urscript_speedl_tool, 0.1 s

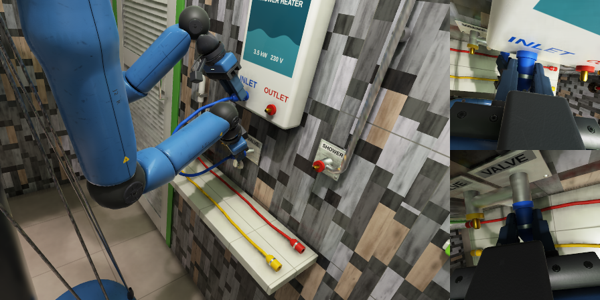R 101 451 793, 30 78 55, 58 31 -75, 23. L 71 251 782, 60 78 18, 58 -27 -77, 22. Base. Camera 627, 7 49 87, 99 -13 0

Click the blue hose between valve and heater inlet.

speedl(in_tool([0.000, 0.000, 0.000, -0.02, 0.02, 0.03]), a=5) # right
rq_move(255) # right
speedl(in_tool([-0.002, 0.002, -0.003, 0.00, 0.00, 0.00]), a=5) # left
rq_move(255) # left
set_base([0.000, 0.000, 0.00])
